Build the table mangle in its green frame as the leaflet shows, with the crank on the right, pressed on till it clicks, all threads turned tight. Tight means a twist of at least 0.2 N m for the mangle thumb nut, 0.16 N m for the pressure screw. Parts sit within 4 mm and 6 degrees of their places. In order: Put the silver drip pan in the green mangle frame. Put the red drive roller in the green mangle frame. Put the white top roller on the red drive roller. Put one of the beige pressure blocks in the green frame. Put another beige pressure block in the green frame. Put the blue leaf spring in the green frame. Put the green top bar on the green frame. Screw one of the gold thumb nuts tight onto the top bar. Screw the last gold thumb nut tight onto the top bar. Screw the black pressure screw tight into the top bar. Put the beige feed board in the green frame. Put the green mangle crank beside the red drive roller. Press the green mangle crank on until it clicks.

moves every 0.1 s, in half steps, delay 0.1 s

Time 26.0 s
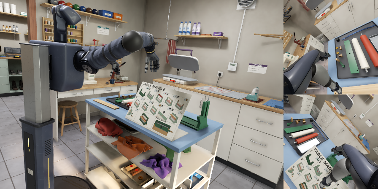C514 R516535556500600500542500591096t515488623i521606624m504606625r487607622l472604602e490494455 L447559640500600500458500409096t515512623i521394624m504394625r487393622l472396602e357519632

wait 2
Li501500500r500511501l500502501
Li502500500m501500500r500542494l502524507
Li502500500m502500500r502563467l506554496
Lr503550448l507560468
Ll505537455
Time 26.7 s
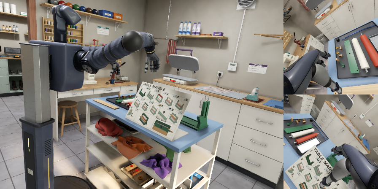C514 R516535556500600500542500591096t515488623i521606624m504606625r487607622l472604602e490494455 L447559640500600500458500409096t515512623i523395624m505394625r488439612l474425609e357519632

Ll501510466
Ll500500486
Lr500499495l500499494
hold
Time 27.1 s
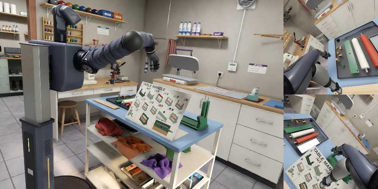C514 R516535556500600500542500591096t515488623i521606624m504606625r487607622l472604602e490494455 L447559640500600500458500409096t515512623i523394624m506394625r490461570l478462563e357519632

L500502498498500500500r500500498
L499506494494500497500r500500499
L499508490489500495500e492504503
L500510486485500494500e492502503
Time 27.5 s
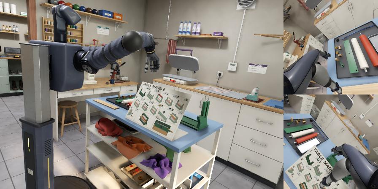C514 R517535556500600500542500591096t515488623i521606624m504606625r487607622l472604602e490494455 L447559639501600498458499409096t515512623i523394624m506394625r490460567l479461560e356519632

L500512482481500494500e485504504
L499514478475500491500e481506506
L499514474471500489500e481510506
L500514470467498486500e475510507
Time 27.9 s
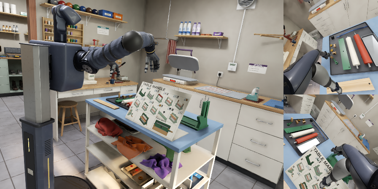C514 R517535556500600500542500591096t515488623i521606624m504606625r487607622l472604602e490494455 L447562634506598483457488410096t515512623i523394624m506394625r490460566l479461560e353520633

L498510466464498484500e475510507
L499504462460496483500e473512507
L499500458454494482500e471516507
L499492458450492480500e467518506
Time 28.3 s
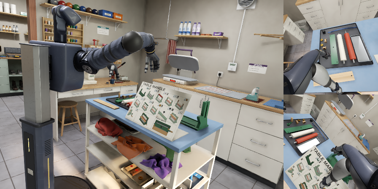C514 R516535556500600500542500591096t515488623i521606624m504606625r487607622l472604602e490494455 L448564626517589458457469415096t515512623i523394624m506394625r490460566l479461560e348522634

L499486460446488478500e461518507
L499476460442486477500e459516507
L498464466440482477500e455516505
L495454473436478476500e457522503
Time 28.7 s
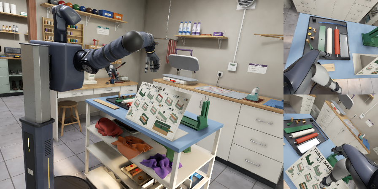C514 R517535556500600500542500591096t515488623i521606624m504606625r487607622l472604602e490494455 L448560616534562430456444429096t515512623i523394624m506394625r490460566l479461560e340526635

L496444483432476476500e449520502
Re500496500 L494438497428474475500e452520500
L490430513426470477500e448520498
L486428531422466479500e444518495
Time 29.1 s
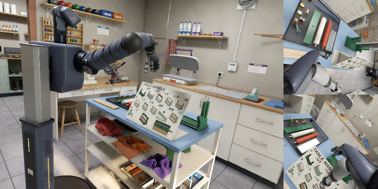C514 R517535556500600500542500591096t515488623i521606624m504606625r487607622l472604602e490494455 L448546611556515418455423455096t515512623i523394624m506394625r490460566l479461560e330530636

L482432548420462480500e444520493
L476434568420458480500e445518491
L468444585418456482500e441524487
L460456600413456484500e443522485
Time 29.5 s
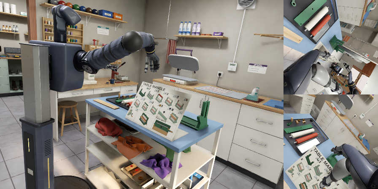C514 R517535556500600500542500591096t515488623i521606624m504606625r487607622l472604602e490494455 L445529622575462445450414491096t515512623i523394624m506394625r490460566l479461560e318533635

L450472613413454486500e442516483
L439494622413450488500e442516481
L429514625411450489500e444512479
L419536619410450493500
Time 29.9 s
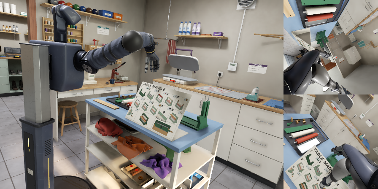C514 R516535556500600500542500591096t515488623i521606624m504606625r487607622l472604602e490494455 L435521649578438508438426525096t515512623i523394624m506394625r490460566l479461560e305537631

L410558610410450495500
L400574597410450497500
L394592580411450500500e445506469
L388604559413450502500e447508468
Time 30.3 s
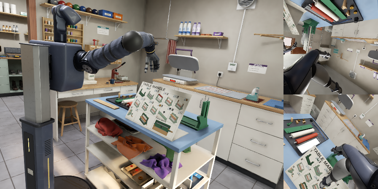C514 R516535556500600500542500591096t515488623i521606624m504606625r487607622l472604602e490494455 L415534676560464571423452541096t515512623i523394624m506394625r490460566l479461560e292538626

L385616535413452504500e448502466
L382614512413452506500e452496466
L376608493416454508500e448490462
L361598482424454509500
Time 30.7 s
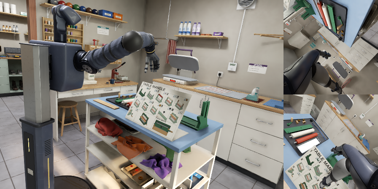C514 R516535556500600500542500591096t515488623i521606624m504606625r487607622l472604602e490494455 L388560685528522593409475533096t515512623i523394624m506394625r490460566l479461560e281538618

L341576479432452510500
L327552480443452509500
L323528479453456507500
L332512476461458503500
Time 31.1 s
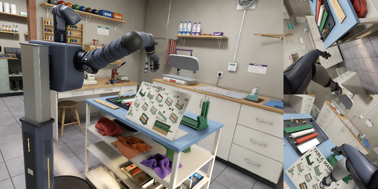C514 R517535556500600500542500591096t515488623i521606624m504606625r487607622l472604602e490494455 L359578681499563577403481514096t515512623i523394624m506394625r490460566l479461560e267533606

L345504468466460500500
L360500457466462498500
Re500500500 L375498449468464494500e463476421
L388496442471468489500e469486420
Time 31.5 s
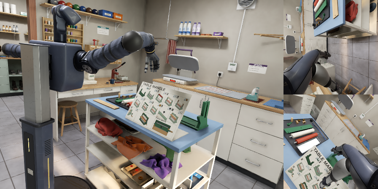C514 R516535556500600500542500591096t515488623i521606624m504606625r487607622l472604602e490494455 L319582672476584548403480486096t515512623i523394624m506394625r490460566l479461560e256524588

L402494440473470487500e473492420
L417494438476472485500
L430492441480474484500
L440490443482476484500
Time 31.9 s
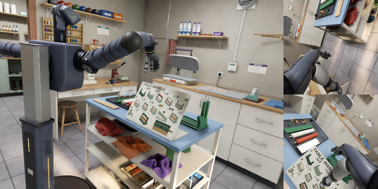C514 R516535556500600500542500591096t515488623i521606624m504606625r487607622l472604602e490494455 L297581658477594524406485468096t515512623i523394624m506394625r490460566l479461560e250522571

L452490446482478484500
L459490451484482484500e496502449
L467492456488484484500e498504451
L472492460490486485500e499506458
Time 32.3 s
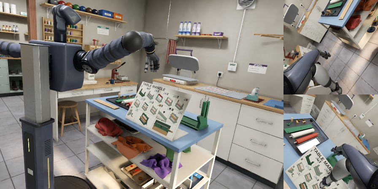C514 R516535555500600500542500591096t515488623i521606624m504606625r487607622l472604602e490494455 L286579645487599509411492454096t515512623i523394624m506394625r490460566l479461560e248520557

L478492465491488487500e500504464
L483494472493490489500e502498470
R500500500 L489496477495492491500e501500474
L492496483497494494500e502502484
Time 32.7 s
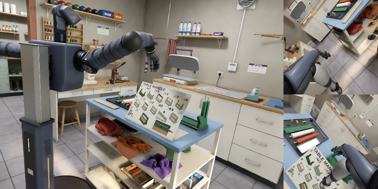C514 R516535556500600500542500591096t515488623i521606624m504606625r487607622l472604602e490494455 L282578637496600502416498447096t515512623i523394624m506394625r490460566l479461560e248521549

L495496489498498496500
L496498496498498498500
hold
hold
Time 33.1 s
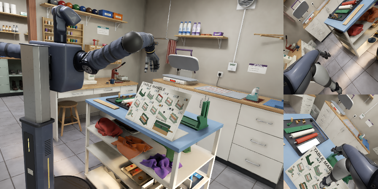C514 R516535556500600500542500591096t515488623i521606624m504606625r487607622l472604602e490495455 L280577634500600500417500444096t515512623i523394624m506394625r490460566l479461560e249521546

R500500500e500494500 Le500498500
R500492500e500484500 L500492498e500490500
R500476500e500472500 L500476500e500476500
R500460500e500462500 L500460500e500462500
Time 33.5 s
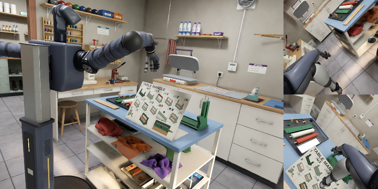C514 R516534556500600500542500591096t515488623i521606624m504606625r487607622l472604602e490493455 L280576634500600500417500444096t515512623i523394624m506394625r490460566l479461560e249520546

R500452500e500456500 L500452500e500456500
R500454500e500456500 L500454498e500456500
R500464500e500458500 L500464500e500458500
R500480500e500474500 L500480500e500474502
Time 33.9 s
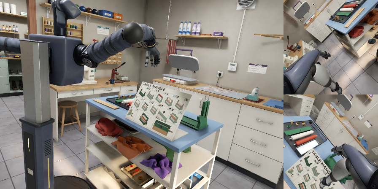C514 R516524556500600500542500591096t515488623i521606624m504606625r487607622l472604602e490484455 L280567634500600500417500444096t515512623i523394624m506394625r490460566l479461560e249511546

hold
R500498500
hold
L500498500
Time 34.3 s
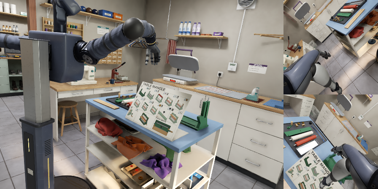C514 R516522556500600500542500591096t515488623i521606624m504606625r487607622l472604602e490481455 L280564634500600500417500444096t515512623i523394624m506394625r490460566l479461560e249508546

hold
B500500498
B500500493
B500500486
B500500478
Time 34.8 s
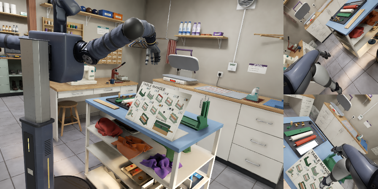C514 R517522555500600500543500590096t515488623i521606624m504606625r487607622l472604602e490481454 L281564635500600500417500444096t515512623i523394624m506394625r490460566l479461560e249508547

R500500498 B500500472
L502498500 B500500465
R500500498 B500500459
L502500500500502500500 B500500453
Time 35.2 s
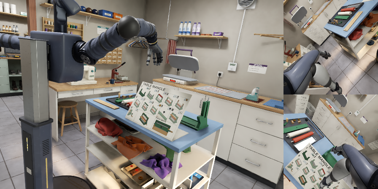C514 R519522543500600500550500587096t515488623i521606624m504606625r487607622l472604602e484481445 L292564642500600500413500451096t515512623i523394624m506394625r490460566l479461560e252508557

B500500448
B500500442
R500500498 B500500437
L502500500 B500500432
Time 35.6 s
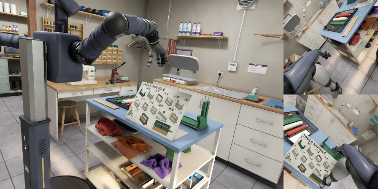C514 R522522520500600500563500578096t515488623i521606624m504606625r487607622l472604602e472481429 L313564654500600500406500466096t515512623i523394624m506394625r490460566l479461560e260508576

R500500498 B500500429
B500500425
B500500422
B500500420
